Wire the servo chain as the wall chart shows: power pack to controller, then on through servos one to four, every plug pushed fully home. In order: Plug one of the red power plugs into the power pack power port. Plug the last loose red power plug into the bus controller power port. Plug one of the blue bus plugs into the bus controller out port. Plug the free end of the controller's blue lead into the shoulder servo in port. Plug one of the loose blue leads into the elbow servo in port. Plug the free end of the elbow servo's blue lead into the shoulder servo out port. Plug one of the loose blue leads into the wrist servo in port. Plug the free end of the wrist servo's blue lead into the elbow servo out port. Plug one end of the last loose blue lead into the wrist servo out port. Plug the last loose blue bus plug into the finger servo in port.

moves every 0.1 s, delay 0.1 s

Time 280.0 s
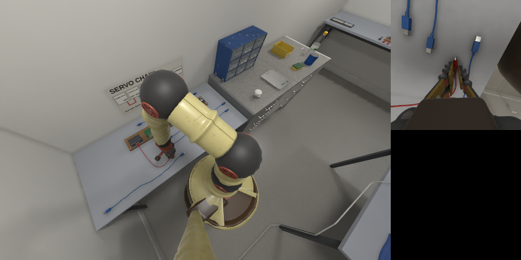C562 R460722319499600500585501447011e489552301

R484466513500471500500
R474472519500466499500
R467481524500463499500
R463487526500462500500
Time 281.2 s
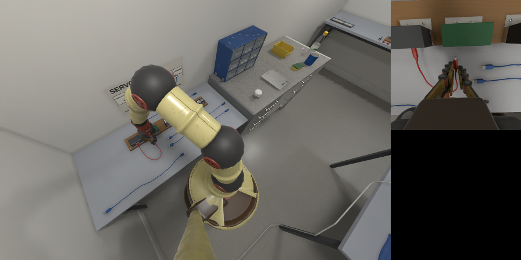C562 R428714344500600499579501562011e479558310

hold
R501498500501500500500
hold
hold
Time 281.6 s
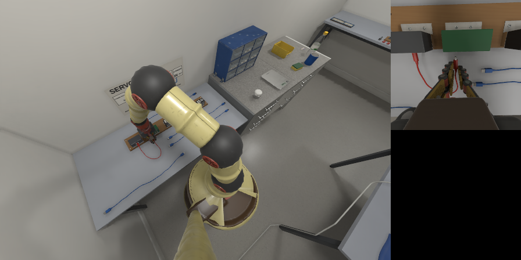C562 R426714346499600500578500562011e478559311

R499499502
R496498505
R496498506499500500500
R496498506
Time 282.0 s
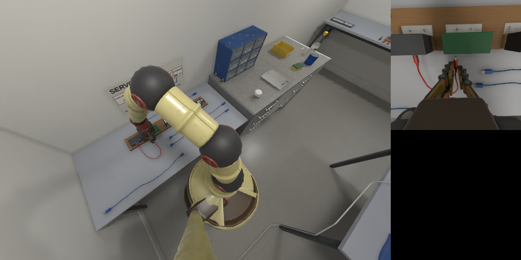C562 R425714347500600500578500562011e477559312

R497498506
R497498505
R497498504
R497497505
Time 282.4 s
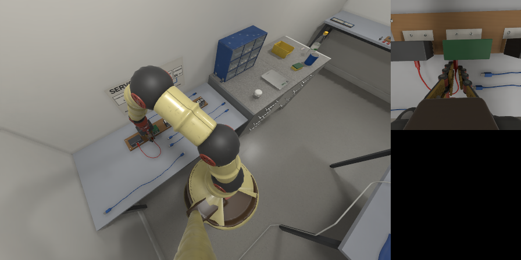C562 R423714349500600499578501562011e476560313

R495496507
R493495510
R493495509
hold
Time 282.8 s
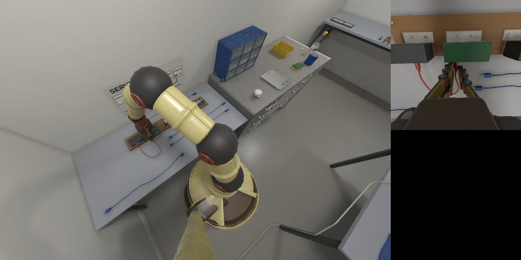C562 R422714351501600498578500562011e475562315

R498496502
R501498499
hold
hold
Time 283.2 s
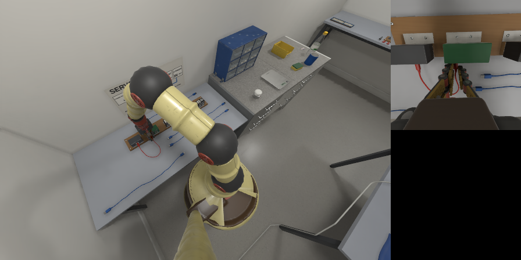C562 R422714351500600499578501562011e475561315

R501497499501500500521
hold
hold
hold
